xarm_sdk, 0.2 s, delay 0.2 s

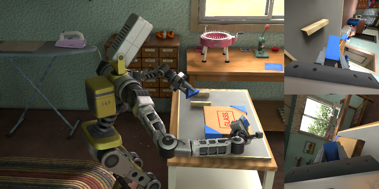R 459 -509 154, 77 64 -2, 32 -41 -86, 32. L 459 -70 127, 46 -73 -50, 20 -46 86, 33. Base. Camera -549 -1499 975, 39 81 -44, 89 -45 -3
right.set_servo_cartesian([458.6, -508.7, 153.5, -91.0, -31.1, -50.0])
right.set_gripper_position(251)
left.set_servo_cartesian([459.3, -70.0, 127.1, 120.1, -3.7, 30.3])
left.set_gripper_position(251)
base.move(0.0, 0.0, 0.0)

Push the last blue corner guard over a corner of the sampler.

right.set_servo_cartesian([470.7, -584.5, 117.6, -94.9, -19.6, -57.3])
right.set_gripper_position(0)
left.set_servo_cartesian([452.9, -150.9, 110.8, 109.4, -4.2, 25.4])
left.set_gripper_position(174)
